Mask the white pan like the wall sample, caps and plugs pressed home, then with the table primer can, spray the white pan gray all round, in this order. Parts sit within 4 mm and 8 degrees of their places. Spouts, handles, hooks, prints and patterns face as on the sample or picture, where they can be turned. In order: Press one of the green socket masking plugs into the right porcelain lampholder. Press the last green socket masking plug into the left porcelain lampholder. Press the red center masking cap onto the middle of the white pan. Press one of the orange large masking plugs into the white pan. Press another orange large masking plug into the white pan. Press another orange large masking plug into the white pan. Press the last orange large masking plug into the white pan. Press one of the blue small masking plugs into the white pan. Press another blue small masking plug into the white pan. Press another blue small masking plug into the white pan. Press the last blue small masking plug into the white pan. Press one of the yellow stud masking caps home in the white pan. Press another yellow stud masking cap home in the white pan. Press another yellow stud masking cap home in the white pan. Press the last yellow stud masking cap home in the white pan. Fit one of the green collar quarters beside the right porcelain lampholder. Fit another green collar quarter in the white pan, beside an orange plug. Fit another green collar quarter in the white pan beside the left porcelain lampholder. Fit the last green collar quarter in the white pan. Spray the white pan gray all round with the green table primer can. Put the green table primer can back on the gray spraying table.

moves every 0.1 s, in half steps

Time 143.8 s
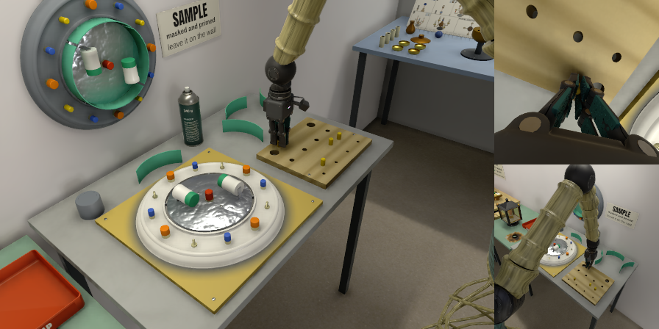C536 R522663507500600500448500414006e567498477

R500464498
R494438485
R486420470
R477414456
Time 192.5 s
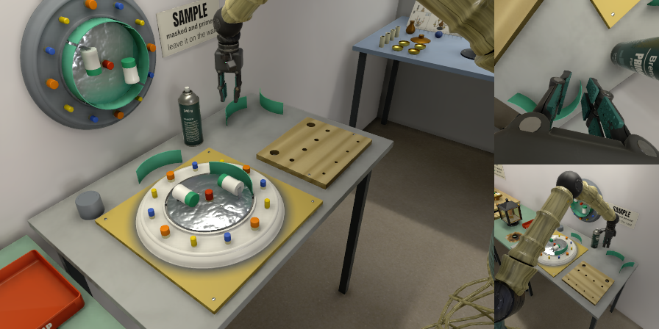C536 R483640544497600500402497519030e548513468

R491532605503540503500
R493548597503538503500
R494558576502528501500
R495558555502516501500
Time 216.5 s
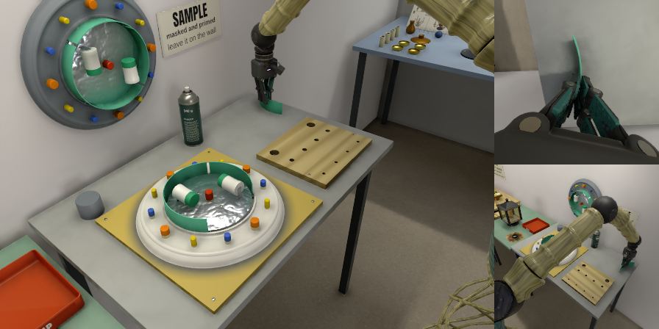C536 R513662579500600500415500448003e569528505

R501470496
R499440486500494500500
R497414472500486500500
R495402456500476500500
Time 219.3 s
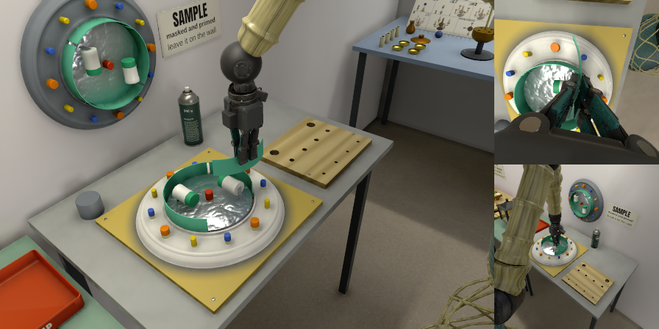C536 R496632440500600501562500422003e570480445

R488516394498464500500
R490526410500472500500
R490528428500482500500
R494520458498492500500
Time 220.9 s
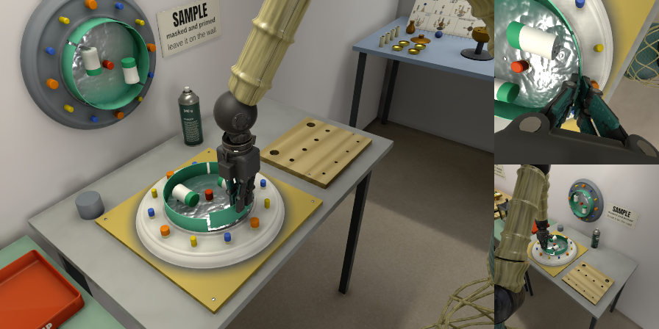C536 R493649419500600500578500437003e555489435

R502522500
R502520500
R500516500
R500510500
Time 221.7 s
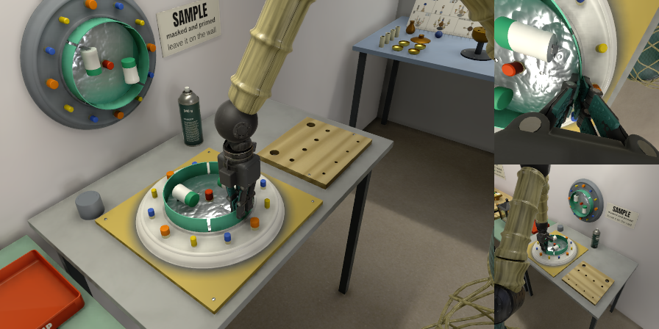C536 R493653419500600500578500437003e552491433

R499498496
hold
R500498500
hold
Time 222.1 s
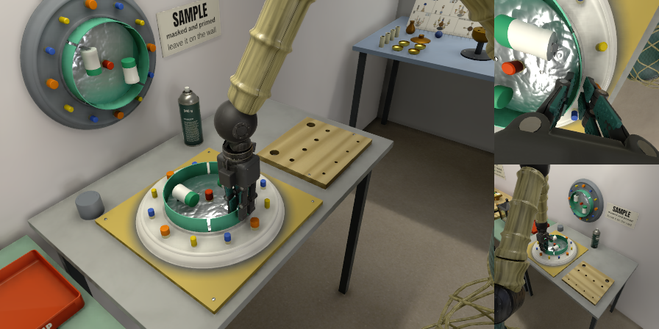C536 R493653418500600500578500437018e552491433

R500500500
hold
hold
hold
R500472500
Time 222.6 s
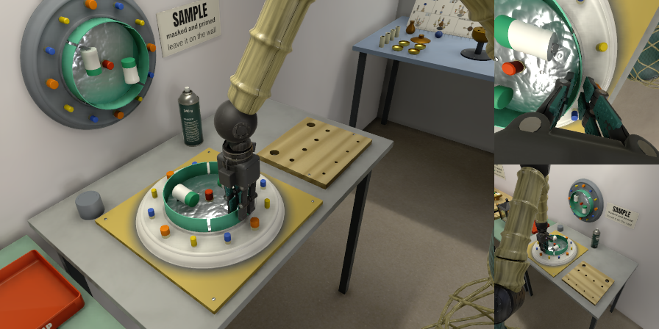C536 R493652418500600500578500437018e552491433

R500444500
R498424507500508500500
R495422514500518500500
R491422521500536500500
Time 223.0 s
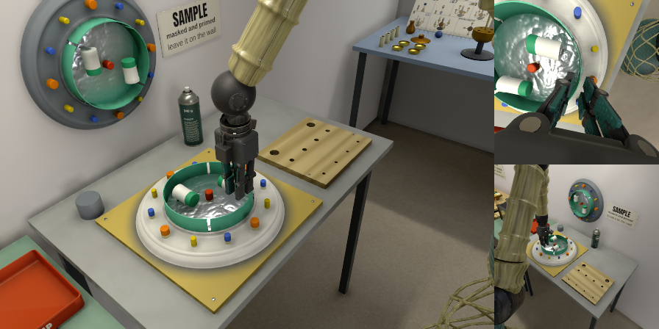C536 R492636421500600500572500430018e562483435

R490424525500554500540
R487426530500562500540
R483432539500562500540
R478444551501562498540
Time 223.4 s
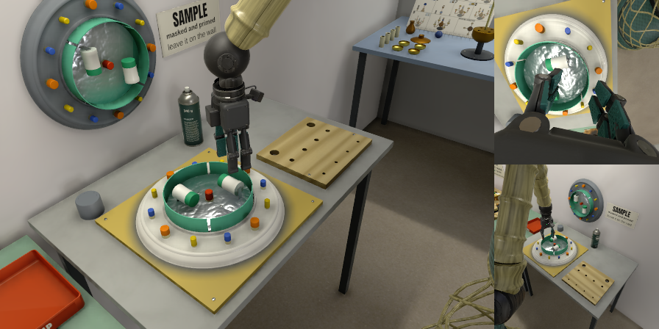C536 R489621428500600500533500406063e571475432

R476456560501562498531
R471468567502562500500
R473478573502560500500
R471490575500560500500
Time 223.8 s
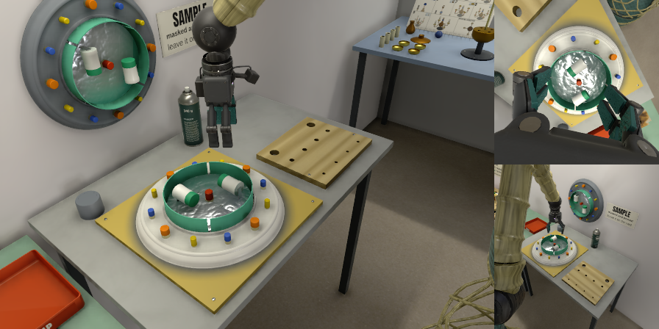C536 R484614443500600500487500401090e571475429

R469496576500562500500
R469500576502562500500
R469500574502562500500
R469500576502562501500
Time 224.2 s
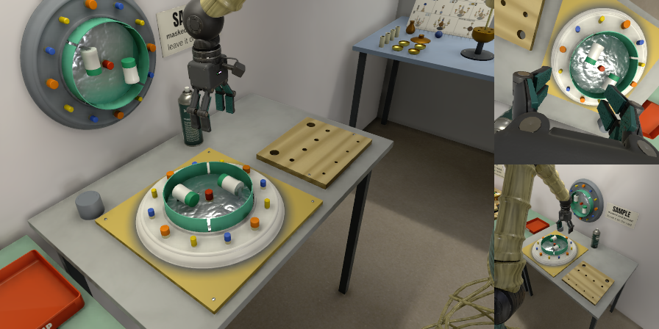C536 R477614460500600499443500418090e565479428

R472500577502560501500
R471500575502560500500
R471500573502562500500
R469502576502562500500
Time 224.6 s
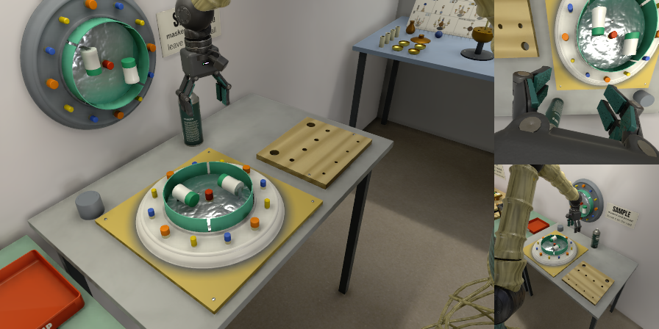C536 R470614477500600500412500452090e557486428

R469500576502560500500
R471500575502560501500
R471500575502562501500
R471500575502562500500
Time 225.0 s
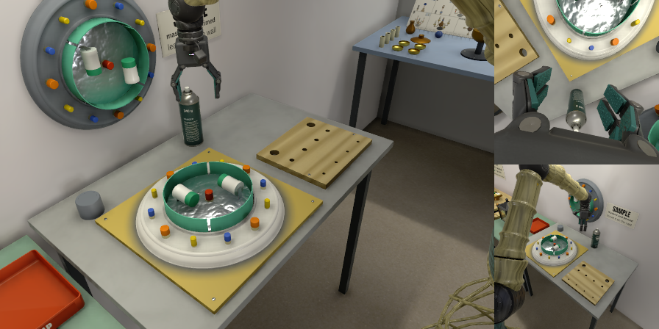C536 R464614493500600500400500497090e549495431

R470502578502562500500
R470504578502562501500
R471506575502562501500
R473510575500560500500
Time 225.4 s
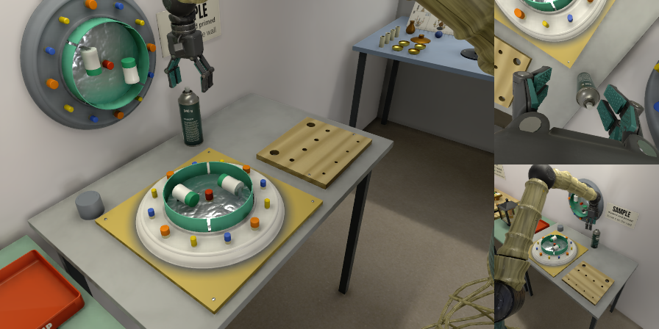C536 R457615510500600500410500543090e540507436

R471516573500558500500
R474526568502548501500
R479528557502534501500
R489516530502518501500
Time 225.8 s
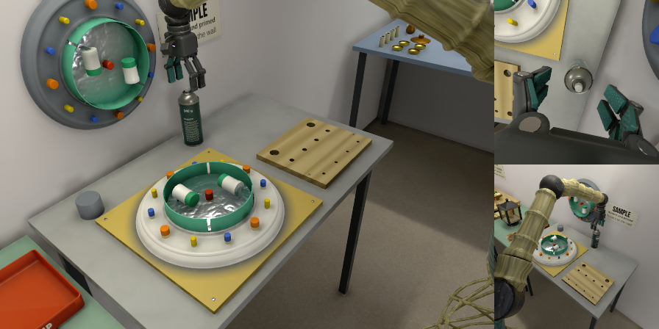C536 R452620523501600499428501569090e534520445

R498504509
R501498498
hold
R500504498
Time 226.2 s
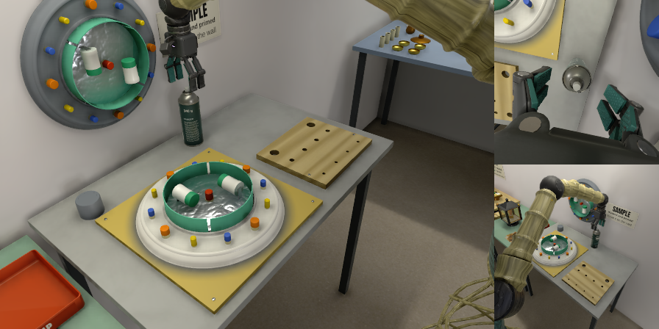C536 R452620524500600500428500570090e534521445

R500532500
R500562498500500500486
R500582498
R500584498
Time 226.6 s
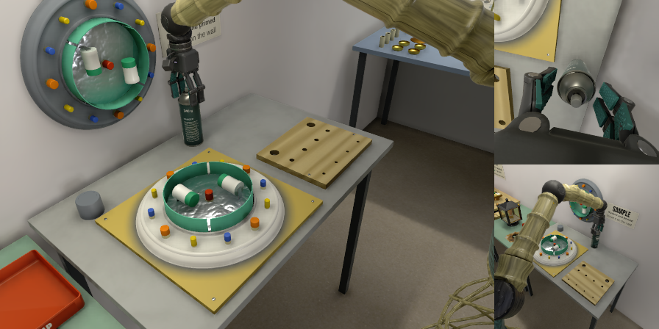C536 R452634523500600500428500570076e531527447

R502574500
R502556500
R501538498
R501528498
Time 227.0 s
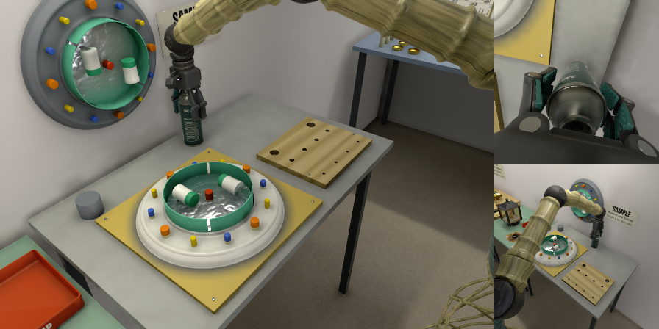C536 R452646523500600500428500570076e529533449

R500524500
R500534500
R502534500
hold
hold
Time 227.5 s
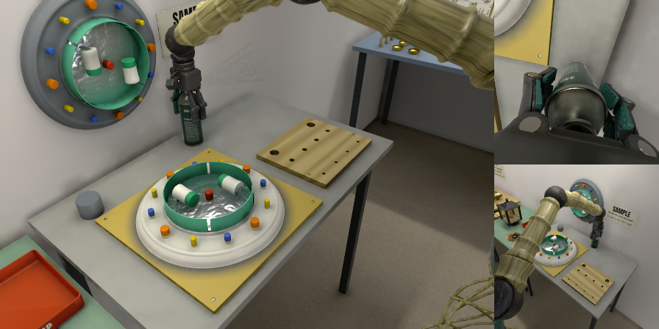C536 R452646523499600500428499570076e529534449

R502530500500500498460
R502530500500500498460
R502530500500500498460
R502530500500500498490
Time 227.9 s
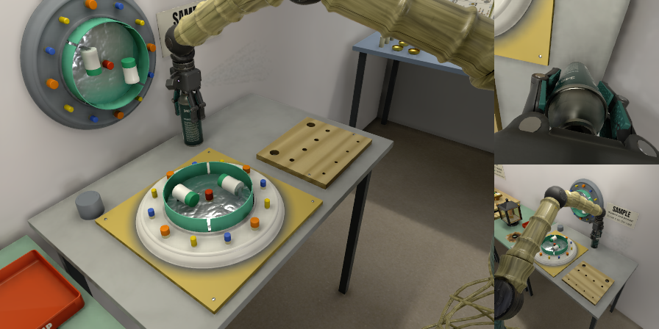C536 R452646523499600500428499569064e529535449

R502510500500500498490
R502474500500500498490
R503434495498498500500e514458488
R504400484494494508500e528432489
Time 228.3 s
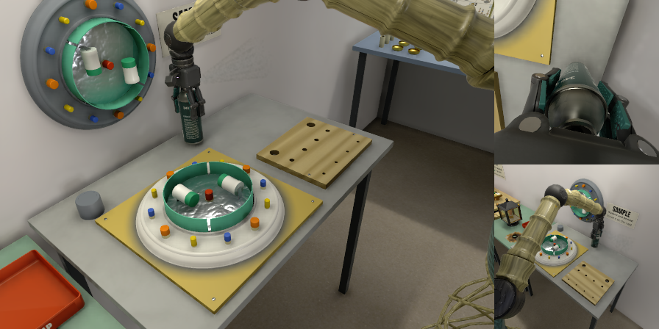C536 R452642524500600499428500569064e530530448

R509384471484488518500
R511386462472480530500
R515398451464474536500
R522410433458472537500
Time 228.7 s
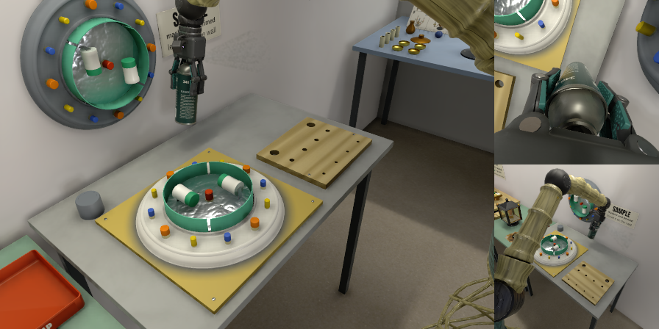C536 R454619516482596481419496559064e545509456

R527428411455472536500
R533446395451472535500
R536468390449472533500
R538484389446472532500e573506601
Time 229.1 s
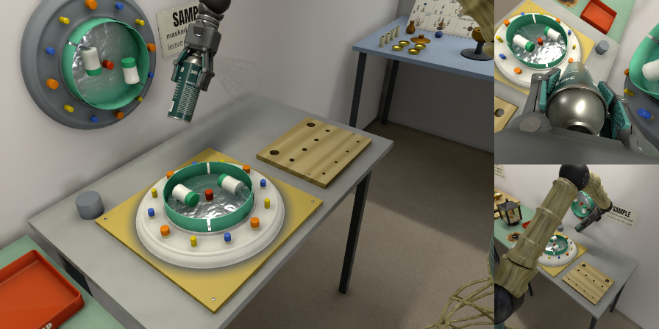C536 R460608498467580450411492545064e566497475

R538492387445472528500
R539492385443472527500
R540492387442472523500
R541496391441474521500
